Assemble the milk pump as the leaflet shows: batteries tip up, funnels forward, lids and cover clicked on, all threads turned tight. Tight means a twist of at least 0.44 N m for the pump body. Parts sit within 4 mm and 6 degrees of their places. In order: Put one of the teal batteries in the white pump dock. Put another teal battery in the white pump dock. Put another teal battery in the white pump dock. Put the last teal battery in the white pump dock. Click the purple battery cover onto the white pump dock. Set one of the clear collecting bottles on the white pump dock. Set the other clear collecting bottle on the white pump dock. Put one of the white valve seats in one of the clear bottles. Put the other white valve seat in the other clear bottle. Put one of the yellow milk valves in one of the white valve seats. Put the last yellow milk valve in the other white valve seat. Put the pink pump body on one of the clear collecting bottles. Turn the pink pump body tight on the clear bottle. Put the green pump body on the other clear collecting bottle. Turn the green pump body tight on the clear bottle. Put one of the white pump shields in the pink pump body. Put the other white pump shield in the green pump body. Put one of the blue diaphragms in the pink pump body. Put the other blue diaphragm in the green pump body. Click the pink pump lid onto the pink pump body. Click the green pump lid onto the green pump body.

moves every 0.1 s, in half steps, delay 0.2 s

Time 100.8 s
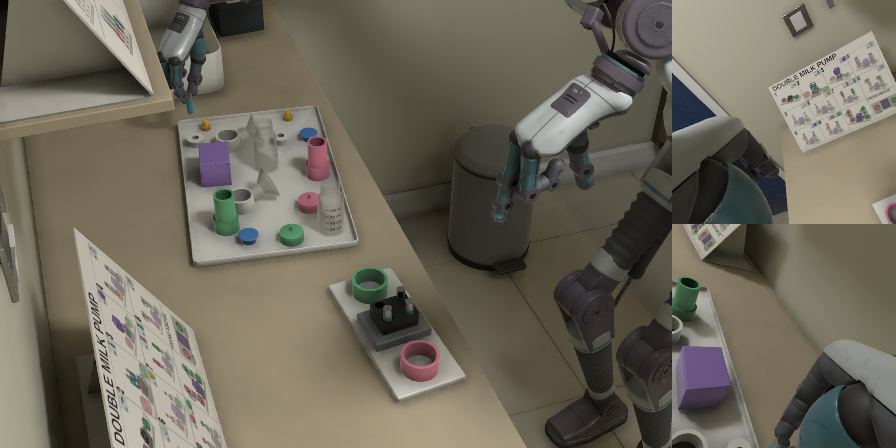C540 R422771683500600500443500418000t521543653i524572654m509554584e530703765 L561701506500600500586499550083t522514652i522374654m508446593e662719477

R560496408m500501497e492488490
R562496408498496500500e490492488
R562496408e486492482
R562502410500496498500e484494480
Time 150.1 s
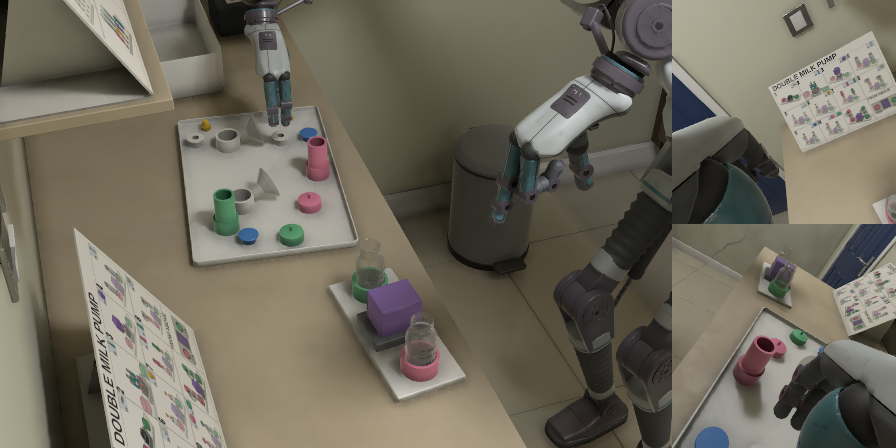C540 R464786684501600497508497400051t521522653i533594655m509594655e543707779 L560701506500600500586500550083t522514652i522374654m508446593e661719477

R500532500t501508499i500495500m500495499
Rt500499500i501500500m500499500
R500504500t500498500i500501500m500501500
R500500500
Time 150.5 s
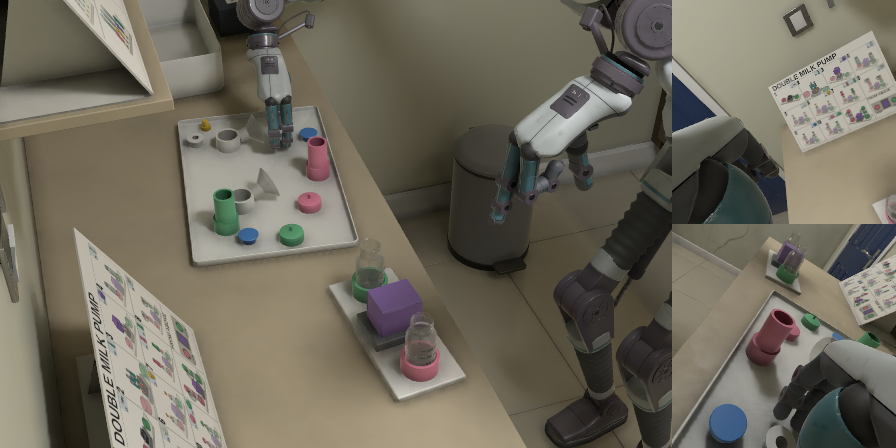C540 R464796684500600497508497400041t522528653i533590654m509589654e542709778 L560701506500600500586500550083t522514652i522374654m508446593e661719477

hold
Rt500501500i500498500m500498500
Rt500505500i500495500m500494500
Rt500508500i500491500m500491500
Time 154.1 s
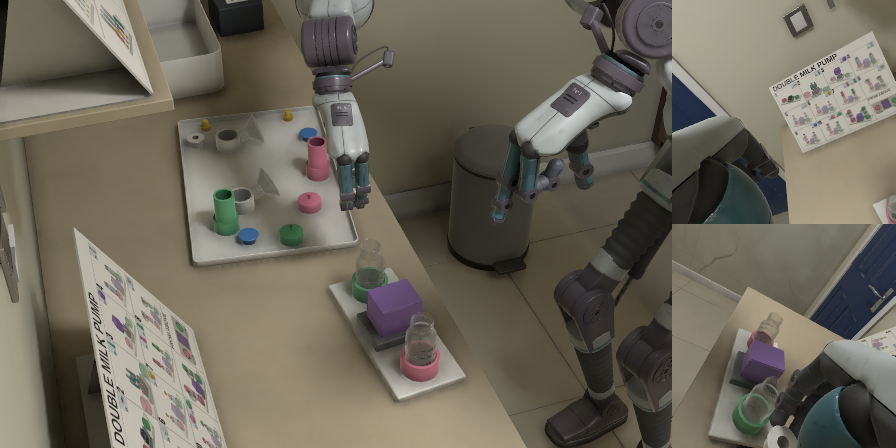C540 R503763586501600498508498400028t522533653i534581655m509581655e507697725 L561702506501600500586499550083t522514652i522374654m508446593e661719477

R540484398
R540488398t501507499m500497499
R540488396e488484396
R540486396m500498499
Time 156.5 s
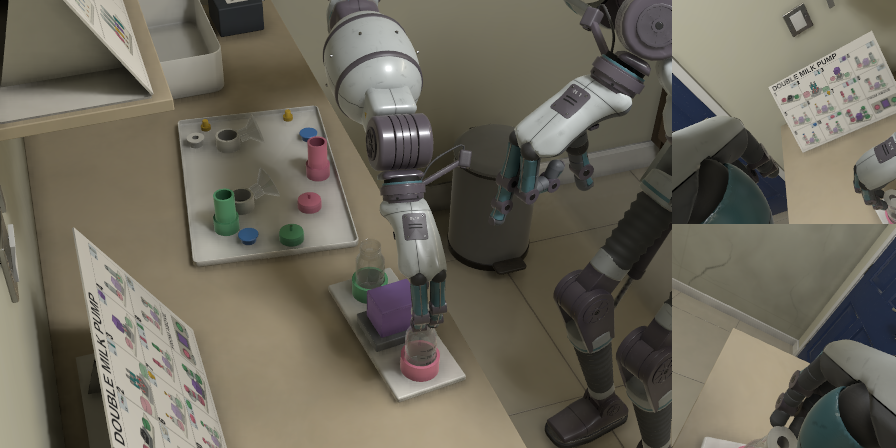C540 R527767525502600497509497400028t521533653i533581655m509582655e503697664 L561701505500600500586500550083t522514652i522374654m508446593e662719477

R500510500
R500510500
R500510500
R500508500
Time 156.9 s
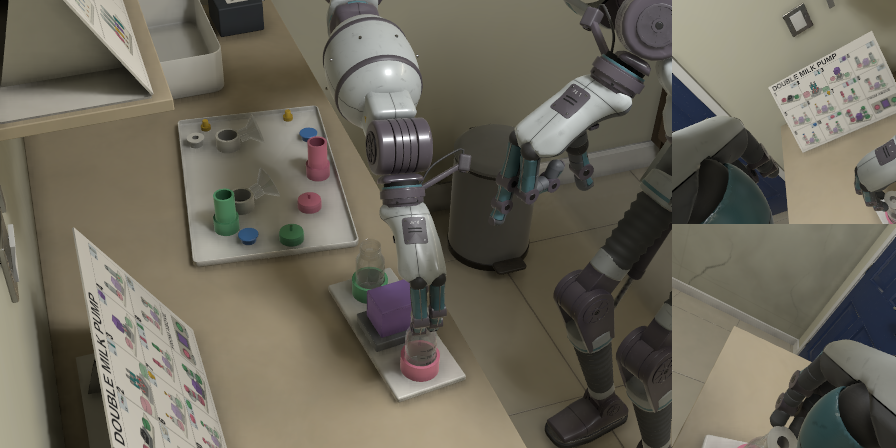C540 R527769525502600497509497400028t521533653i533581655m509582655e503698664 L560701506500600500586500550083t522514652i522374654m508446593e662719477

R500506500
hold
hold
Rt501502500i500498500m500499500
Rt501500500i500499500m500499500
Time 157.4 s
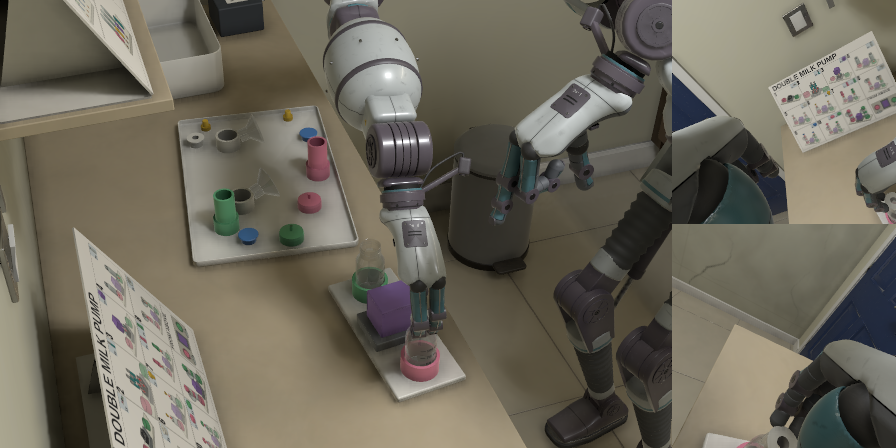C540 R527770525502600497509497400028t521533653i533581655m509582655e503698664 L561701506500600500586500550083t522514652i522374654m508446593e662719477

Rt500499500i500501500m500501500
Rt500499500
Rt500499500i500502500m500502500
Rt500499500i500502500m500502500
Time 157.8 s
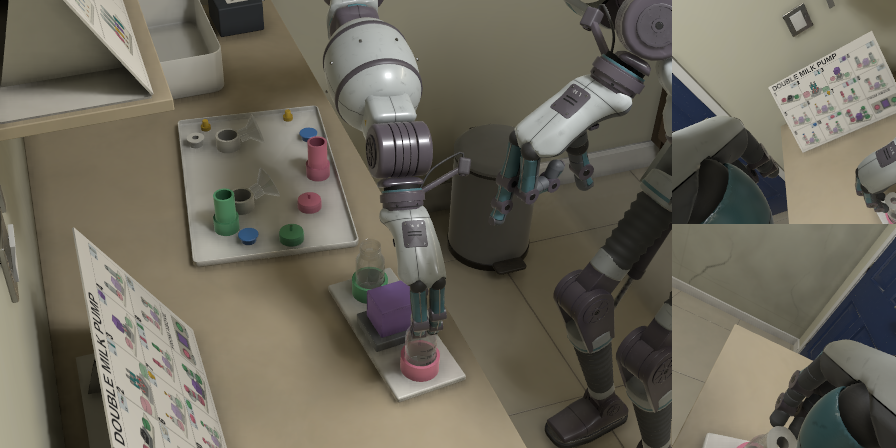C540 R527771525502600497509497400030t521532653i534582655m509582655e503699664 L561701506500600500586500550083t522514652i522374654m508446593e662719477

Rt500495500i500506500m500505500
Rt500493500i500507500m500506500
Rt500495500i500505499
Rt500499500
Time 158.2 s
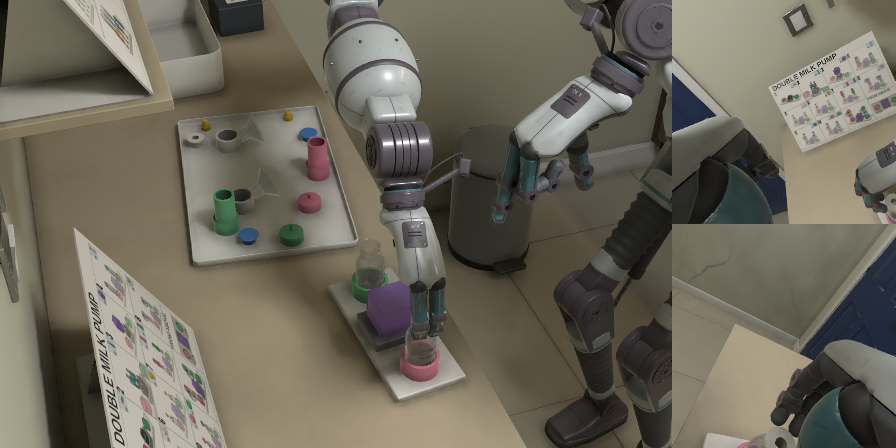C540 R527771525502600497509497400040t521527653i534588655m509587655e503699664 L560701505500600500586500550083t522514652i522374654m508446593e662719477

hold
hold
R500486500
R498462502e500476506
R484450522e496472530
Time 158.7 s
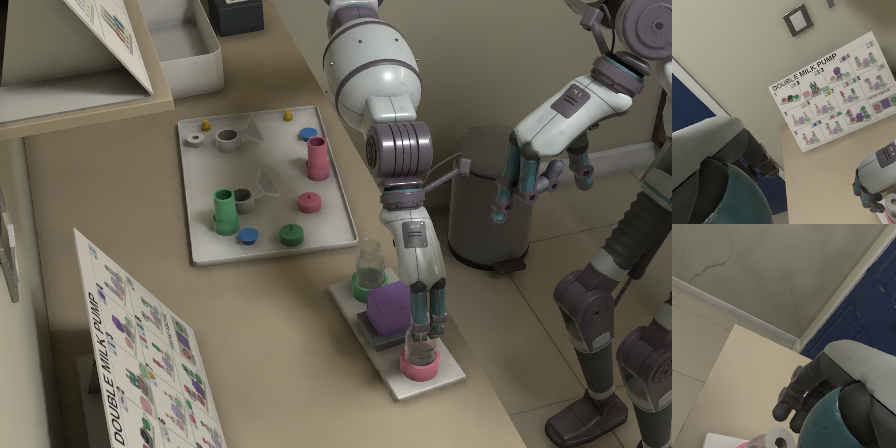C540 R527771525502600497509497400043t521526653i534590654m509589655e503698664 L560701505500600500586500550083t522514652i522374654m508446593e662719477

R464458556e492478560
R446474580e490492584
R440486590e490504596
R438500592e494510592
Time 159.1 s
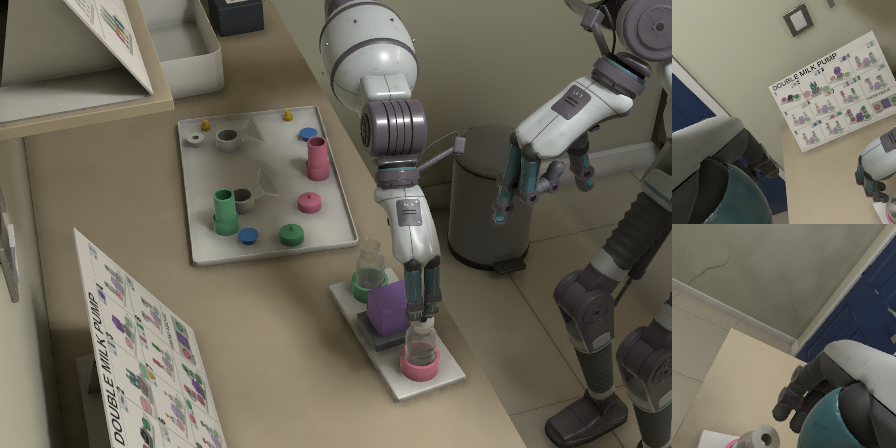C540 R522762532501600497509497400043t521526653i534590654m509589655e502693676 L561701505500600500586500550083t522514652i522374654m508446593e662718477

R440506590e498510592
R438500586e502510590
R442510590e504520584
R440504590e508514582
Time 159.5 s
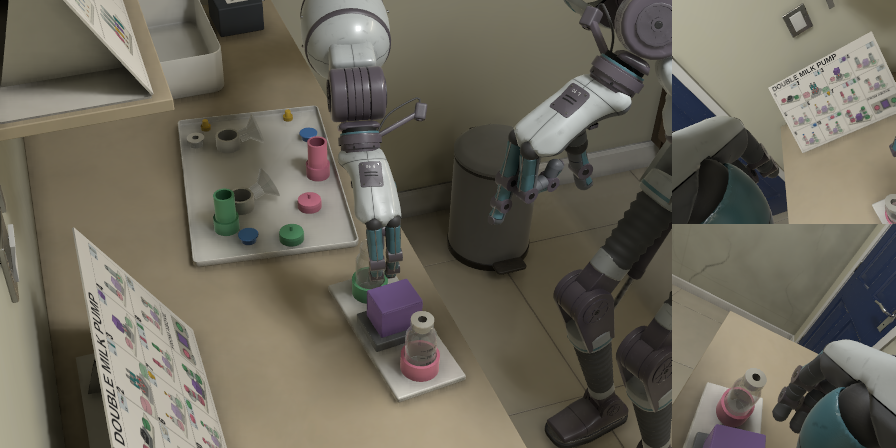C540 R508761552501600496508496400043t521526653i534590654m509589655e501696696 L560701506500600500586500550083t522514652i522374654m508446593e662719477

R440504590e512512582
R440506590e514514576
R440506588e516514572
R440508588e518512570
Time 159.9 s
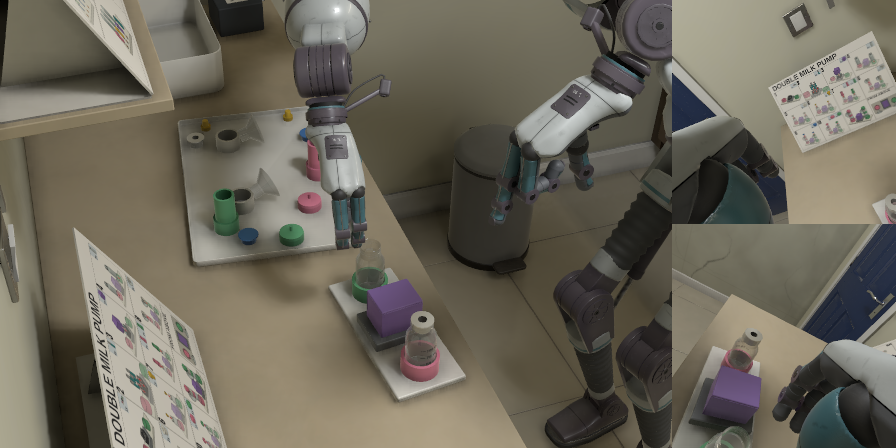C540 R495762572501600496509496400043t521526653i534590654m509589655e504699714 L560701506500600500586500550083t522514652i522374654m508446593e661719477

R440506588e520508566
R440506590e522510566
R440504588e522510560
R440506590e522510554
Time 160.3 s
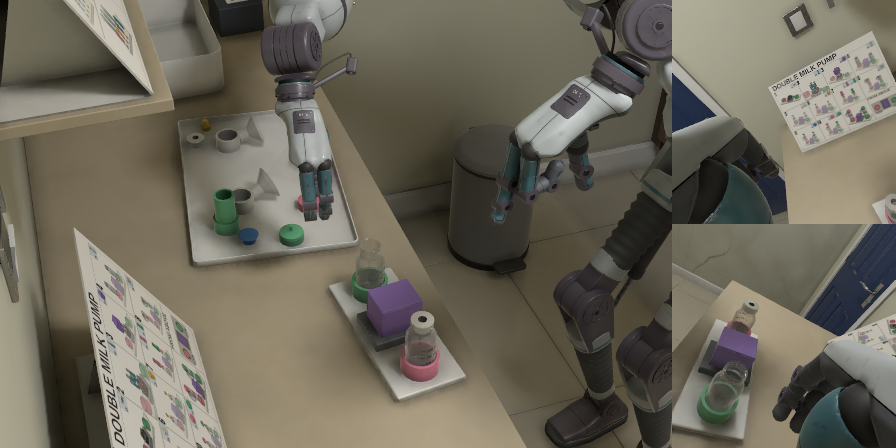C540 R482764591501600496509496400043t521526653i534590654m509589655e508702729 L560701505500600500586500550083t522514652i522374654m508446593e662719477

R438506588e522508550
R440508588e520508544
R440506588e522508544
R440504590e520506538
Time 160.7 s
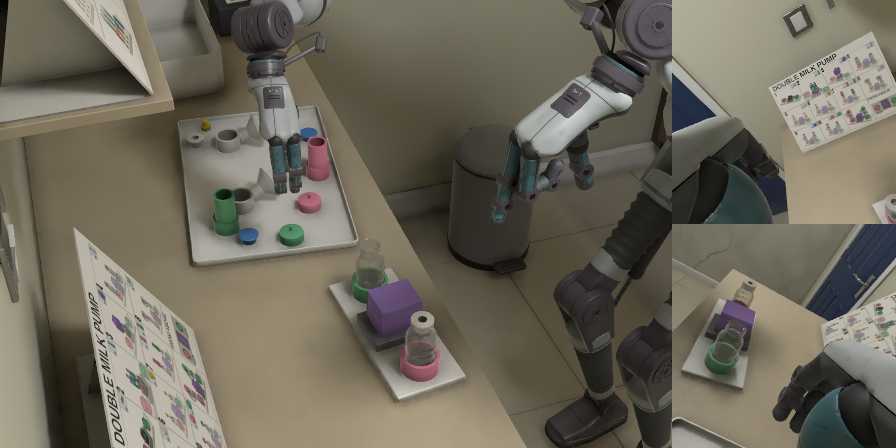C540 R469765611501600496508496400043t521526653i534590654m509589655e513704741 L561701506500600500586500550083t522514652i522374654m508446593e662719477

R440506590e520506536
R440508588e516506528
R438504588e516504526
R438504588e512502520
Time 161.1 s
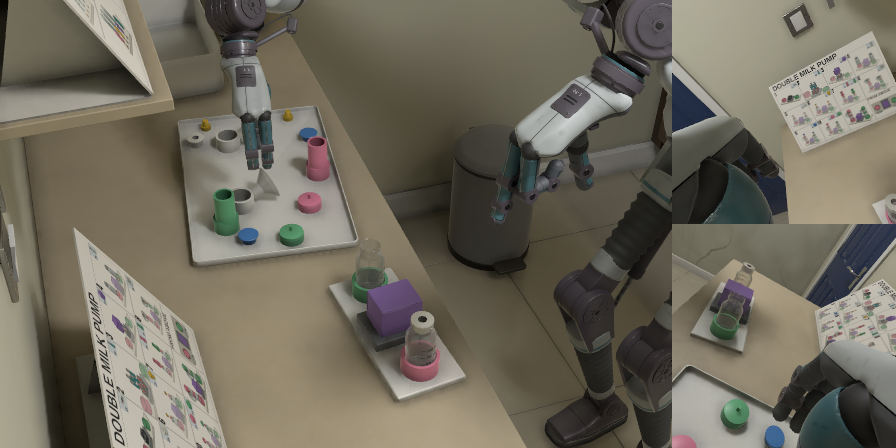C540 R456767631501600497508496400043t521526653i534590654m509589655e518706748 L561701506500600500586500550083t522514652i522374654m508446593e661719477

R440508590502500502500e510506516
R440504588e508504512
R440506588e504502506
R440510590e502504502
